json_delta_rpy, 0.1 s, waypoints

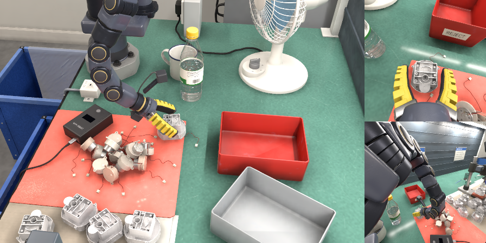R 276 224 41, -15 75 -64, 98 19 -1, 61. Camera 1007 341 724, -73 -9 -68, -12 99 0

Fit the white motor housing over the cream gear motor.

{"arm": {"position": {"x": 0.2, "y": -1.5, "z": 8.0}, "rotation": {"roll": -0.1, "pitch": 0.1, "yaw": 0.0}, "grip": 0.68}}
